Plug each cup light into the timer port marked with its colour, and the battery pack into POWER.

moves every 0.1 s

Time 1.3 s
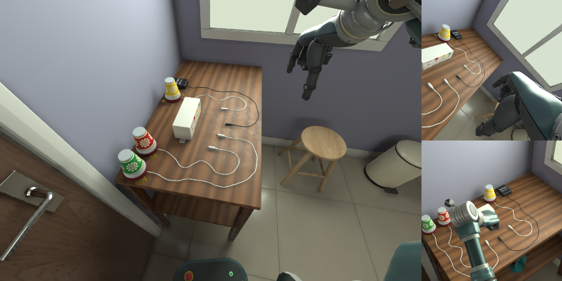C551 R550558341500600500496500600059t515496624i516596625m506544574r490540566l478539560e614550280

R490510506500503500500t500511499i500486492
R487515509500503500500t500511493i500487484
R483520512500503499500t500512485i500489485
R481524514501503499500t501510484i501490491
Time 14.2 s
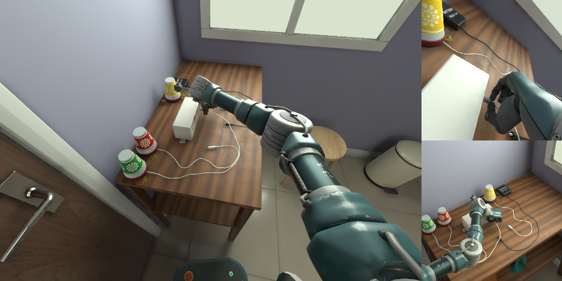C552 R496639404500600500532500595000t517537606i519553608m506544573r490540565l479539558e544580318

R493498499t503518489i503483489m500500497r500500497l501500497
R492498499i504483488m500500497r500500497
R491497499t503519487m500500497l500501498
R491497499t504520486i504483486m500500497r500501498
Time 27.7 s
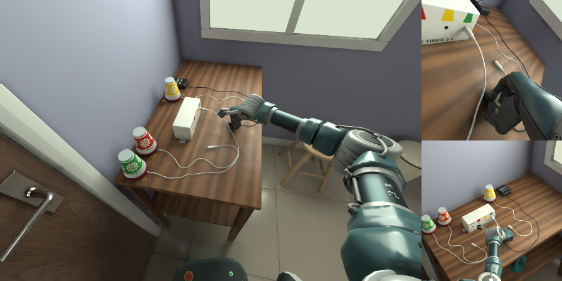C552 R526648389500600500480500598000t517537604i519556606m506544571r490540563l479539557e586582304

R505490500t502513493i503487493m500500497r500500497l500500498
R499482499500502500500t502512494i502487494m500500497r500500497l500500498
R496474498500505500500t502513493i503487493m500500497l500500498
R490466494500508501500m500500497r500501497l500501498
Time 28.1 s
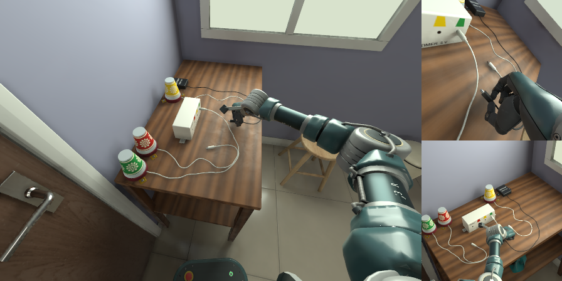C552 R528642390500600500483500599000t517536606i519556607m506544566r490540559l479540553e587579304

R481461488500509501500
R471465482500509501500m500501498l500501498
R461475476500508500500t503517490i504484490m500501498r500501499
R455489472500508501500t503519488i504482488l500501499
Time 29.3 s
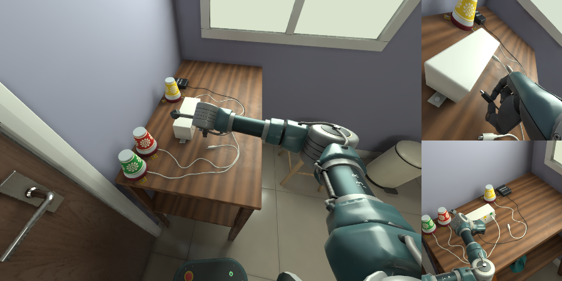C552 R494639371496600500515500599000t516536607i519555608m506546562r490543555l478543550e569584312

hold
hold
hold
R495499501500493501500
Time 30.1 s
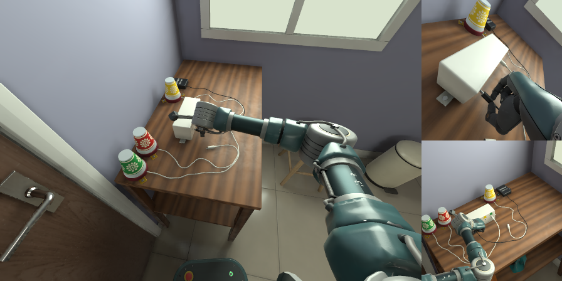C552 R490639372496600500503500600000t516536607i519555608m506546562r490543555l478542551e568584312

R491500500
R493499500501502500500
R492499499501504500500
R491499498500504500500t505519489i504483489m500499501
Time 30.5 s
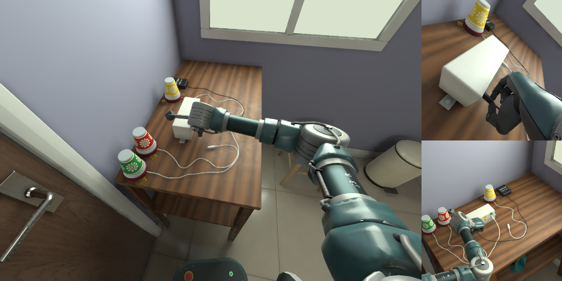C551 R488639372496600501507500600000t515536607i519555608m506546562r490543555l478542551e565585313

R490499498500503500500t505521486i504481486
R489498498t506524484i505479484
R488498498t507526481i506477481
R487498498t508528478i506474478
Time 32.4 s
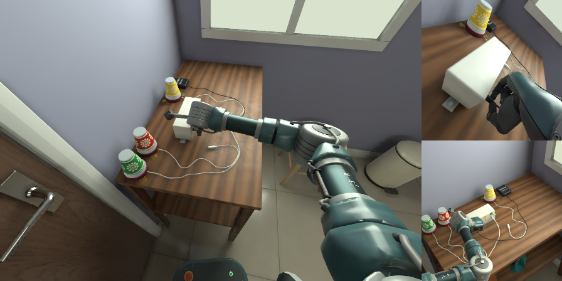C552 R487639372495600500505500600000t514538606i519556608m506545563r490543555l478542551e565585313

Rt504498498i500504498m500498508r500498507l501498506
Rt503490502i499511500m500499506l501498507
R498497499t503489503i498512501r500499504
R499494500t502489503i498509501m500500502r500500502l500499503
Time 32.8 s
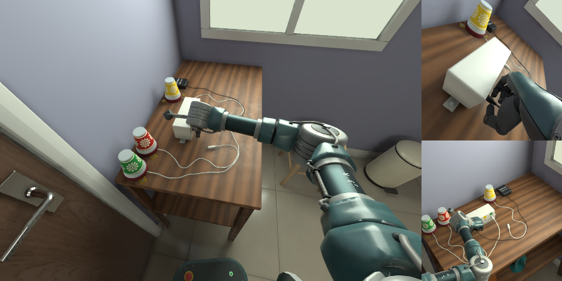C551 R487639372495600500505500600010t517529608i518565608m506543570r490541563l479540558e564585313

R504487502t500497499i499503500m500500504r500500502
R510481505500501499500t499501498i500499500r500500502
R518481515500506499500r500500502
R525486526500512499500t500502499i500499500
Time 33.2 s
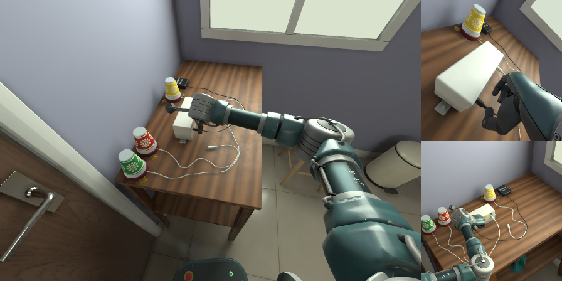C551 R491633375496600501508500600014t517526607i517567608m506543574r490540565l478539559e566581314

R530492536500516499500r500500501
R532497542499517499500
R531501545500517499500
R530503545500517499500
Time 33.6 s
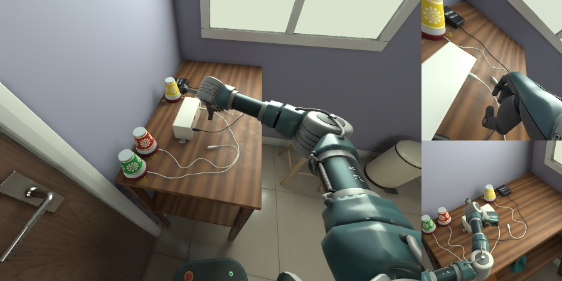C552 R502631390497600500528501596012t517527606i517567608m506543574r490540566l478539559e563578316

R527504542500517498500
R525504538500516498500
R519505531501514498500
R514506523501512499500
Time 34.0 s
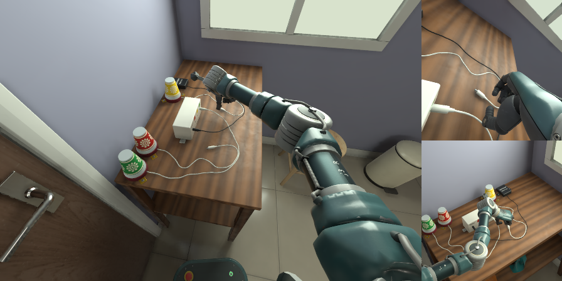C552 R513633407499600499549501587012t517528606i517567608m506543574r490540566l478539559e551576318

R508505514501508499500
R504503506501505499500
R501501501
hold
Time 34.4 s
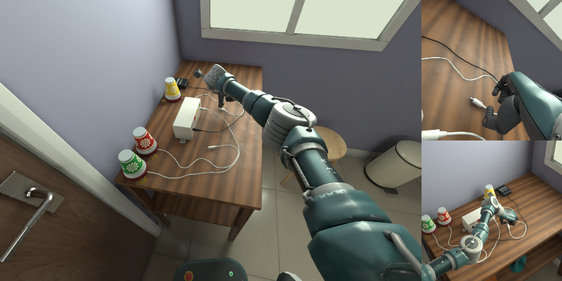C552 R517635412500600500558500581012t517528606i517567608m506543574r490540566l478539559e545576319

hold
R498505499
R497512500500499500500
R497520500
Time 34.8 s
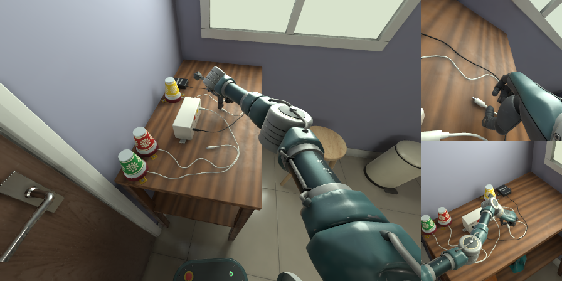C552 R516638413500600500557500582012t517528606i517567608m506543574r490540566l478539559e543576319

R498524499500499500500
R499524498
R500519498500499499500
R499511499
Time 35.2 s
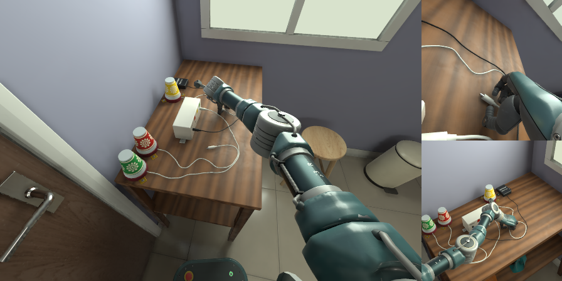C552 R516647413500600500556500583012t517527606i517567608m506543574r490540566l478539559e538580318

R499506498500499500500
R499502498
hold
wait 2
R499500497500501500500t500504500i500496501
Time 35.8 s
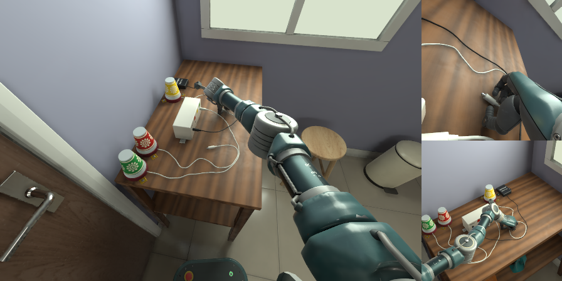C552 R516648413500600500556500583012t517527606i517566607m506543574r490540566l478539559e536580318

R499501497500502500500
Rt500504500i500496500
Ri500495500
Rt500502500
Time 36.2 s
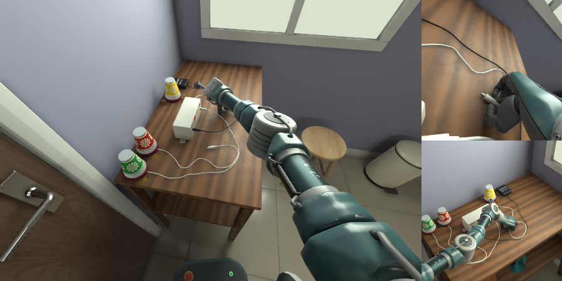C552 R516648413500600500557500582006t517532606i518562607m506543574r490540566l478539559e536580318

Rt500502500i500496501
Rt500503500i500496501
R500500497t500503500i500496501
R500498497t501503498i501496498
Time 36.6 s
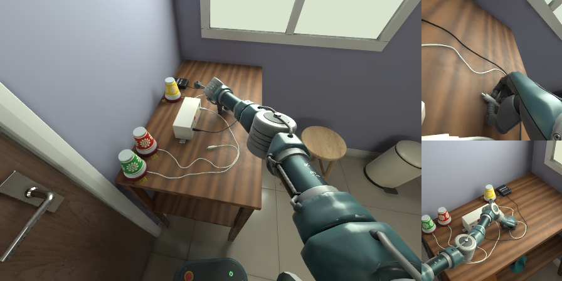C552 R516648413500600500557500582002t517534607i518558608m506543574r490540566l478539559e536580318

R499495497t502514491i503486491m500500498r500500498l501501498
R499487498502497500500t503524483i505478482m500500497r500500497
R499478497503493499500t504526482i506476481m500500497l501500497
R498469494504491499500t504526482i506475480m500500497r500500497l500500498
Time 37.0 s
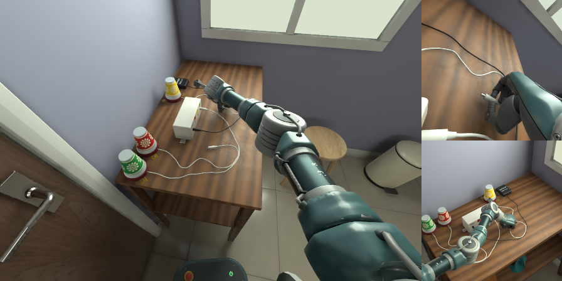C552 R516645413500600502555499583000t517537604i519557607m506543572r490540564l479540558e543579318

R494464490504491500500m500500497r500500497l500500498
R487463483504491500500t504525483m500500497r500500497l501500498
R481469474503491500500m500500497r500500497l501501498
R474483466503491500500
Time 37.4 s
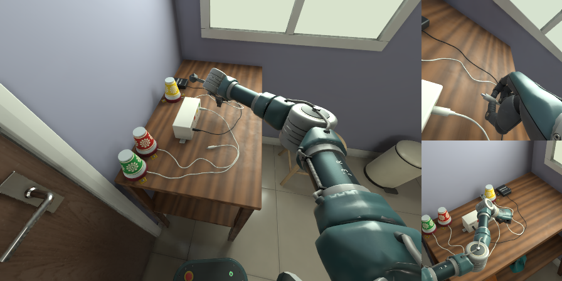C552 R511630407500600508543493590000t517538604i519557607m506543567r490540560l479540554e556575318

R472498463503491500500m500500497r500501497l500500498
R473513467503491499500
R477520475503491499500m500501498l500500498
R482523484503492500500
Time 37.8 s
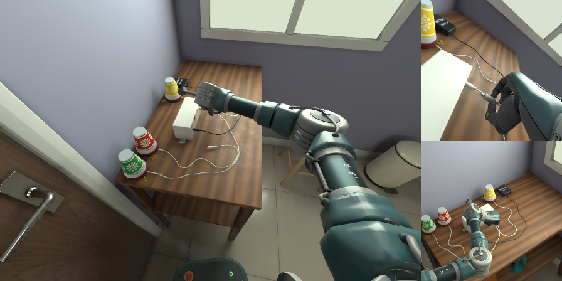C552 R502632396500599512533489594000t517538604i519557607m506543565r490541557l479540553e561578316

R488519492502494500500m500501498r499501499l500501499
R493512497501496500500
R496506499501497500500
R498502499i507474479m500501500r500502499l500501499
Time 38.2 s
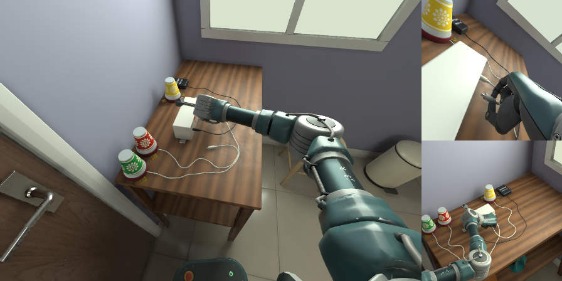C552 R498639393499599515525486596000t517538604i519557607m506544563r490542556l478541551e561581315

hold
hold
R494499500
R489499501500499500500
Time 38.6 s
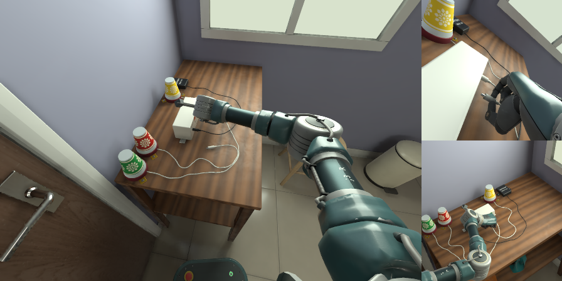C552 R496639393499599515524486596000t517538604i519557607m506545563r490543556l478542550e561581315

R486499501
R489499501
R491499500
R492499500
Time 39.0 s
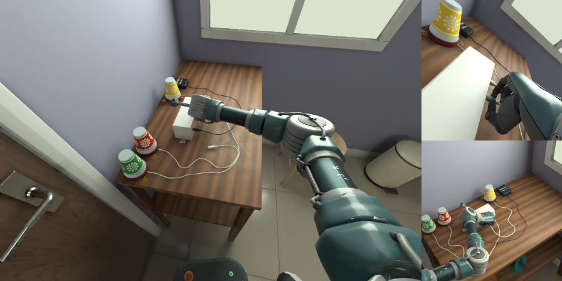C552 R492639393498599515523486596000t517538604i519557607m506545563r490543556l478542550e557581316

R493499500500502500500
R492499499500504501500
R491499498500504501500e489497503
R490499498500503501500e489494504
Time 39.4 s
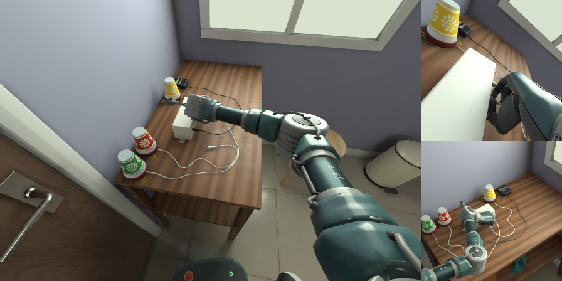C552 R490639394498599515528486595000t516538604i518557607m506545563r490543556l478542550e553581317

R489498498e490493504
R488498498e491494503
R488498498e492496502
R488498498t507524484i507474478
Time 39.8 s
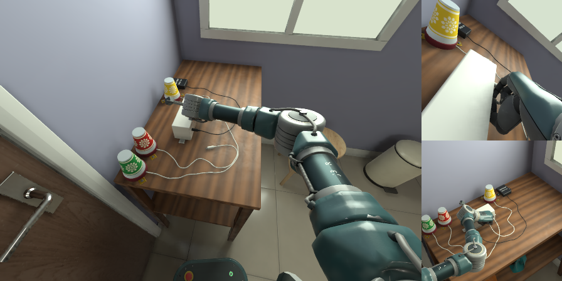C552 R488639394498599515529487595000t515538605i518558608m506545563r490543556l478542550e551579318

hold
hold
R495498498500497500500
R498499498500495499500
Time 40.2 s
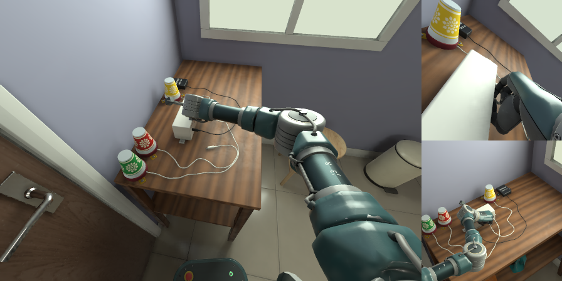C552 R489639394498599514528487595000t515538605i518558608m506545563r490543556l478542550e551579318

R500499498
R501499499
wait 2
R497499499t505519489i505479484
Rt502507497i502491496
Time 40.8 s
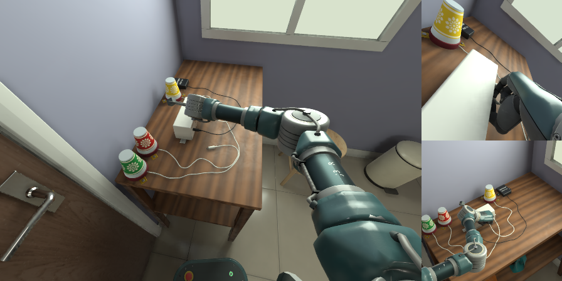C552 R490639394499599514526486596000t516538605i518557607m506545563r490543556l478542550e553578318

Rt500499500i500500501
R497499498i500501500
R497498498t500499499i499502499
R499495498t500498500
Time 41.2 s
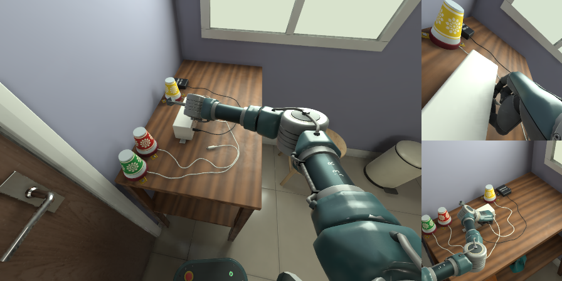C552 R490639394499599514525486596002t516536605i518559609m506545563r490543556l478542550e553578318

R502488497t500494500i499505499m500499502r500499501l500499501
R506482493t500493501i499507499m500499505r500499502l501497503
R511481483499500500500t501494501i499506500m500500506r500498506l500499504
R516484473497499500500m500500506r500499504l500499503
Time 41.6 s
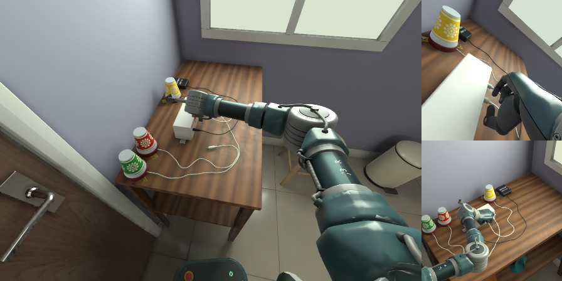C552 R492633391499599514525487596012t516529606i517566607m506544567r490542558l478540553e558575318

R517491463496498499500m500500505r500499507l501499505
R517496457495498499500m500499505r500499505l501499504
R515501453495499499500r500499503l501500504
R514503453495499499500r500500502l500500502
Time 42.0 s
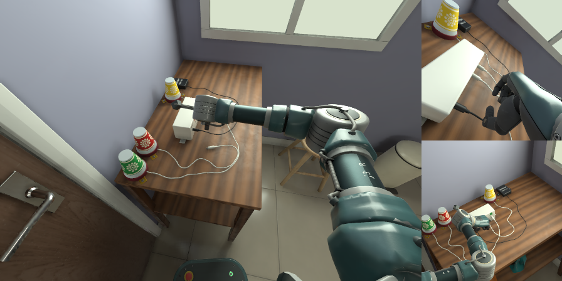C552 R498631377499600509523491597013t517528606i517567608m506544573r490540565l479539558e570573314

R512505456495499499500r500500501
R510507460495499499500
R508507467496499499500
R505507475496499499500
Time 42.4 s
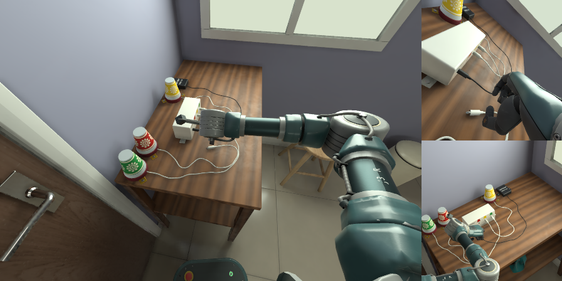C551 R503633359500600503522497598013t517528606i517567608m506544574r490540566l478539559e578574311

R503505485
R501504492498499500500
R500502496
hold
